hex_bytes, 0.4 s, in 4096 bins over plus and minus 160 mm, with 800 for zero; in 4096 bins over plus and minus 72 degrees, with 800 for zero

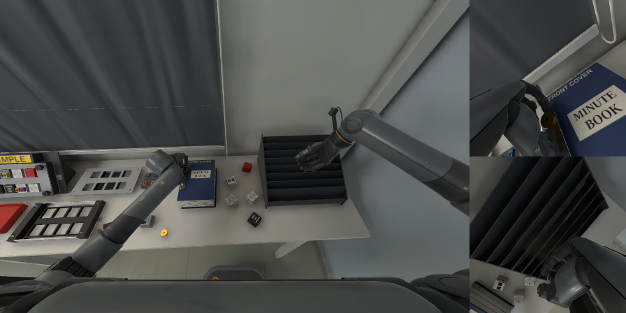R 249 470 374, -87 50 -3, 50 87 2, 13, tips 17 32 123, 25 62 125, 6 61 125, -14 62 121. L -244 621 431, 2 100 0, 9 0 -100, 15, tips 17 -24 108, 26 -68 109, 6 -44 73, -13 -40 64. Base. Head 0 50. Camera 723, 0 77 64, 100 0 0

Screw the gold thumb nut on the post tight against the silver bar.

800800800800800800DBE8008008008008008008008008008008008007F58277FD8067F83A9E378097FF7F680186380180080180D80180180D800800800800800
